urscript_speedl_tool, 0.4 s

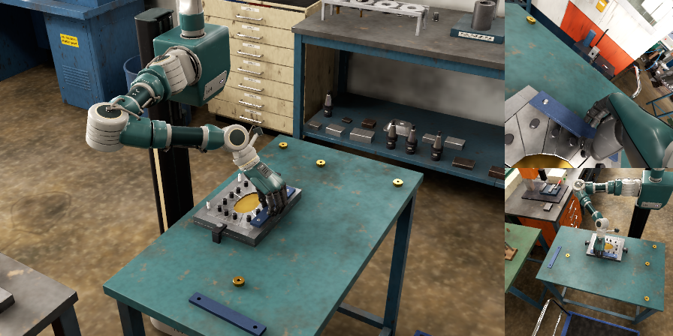R 29 936 1286, 0 100 2, 87 1 -50, 24, tips 15 26 124, 21 66 125, 4 65 125, -13 64 121, -28 63 109. Base. Camera 993, -1 53 85, 100 3 0

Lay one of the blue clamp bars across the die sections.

speedl(in_tool([-0.002, 0.001, 0.021, 0.00, 0.00, 0.00]), a=5)
rq_move(231)
set_thumb([0.000, 0.000, 0.000])
set_index([0.000, 0.000, 0.000])
set_middle([0.000, 0.000, 0.000])
set_ring([0.000, 0.000, 0.000])
set_little([0.000, 0.000, 0.000])
set_base([0.000, 0.000, 0.000])
